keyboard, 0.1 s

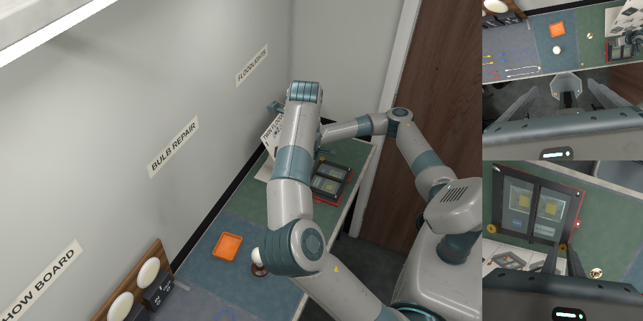R 213 1266 1119, 0 100 0, -38 0 -93, 21. L 112 782 717, 0 100 0, 49 0 87, 128. Base. Camera 1329, -4 71 71, 100 6 0

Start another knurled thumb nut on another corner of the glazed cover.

R> f1 x6
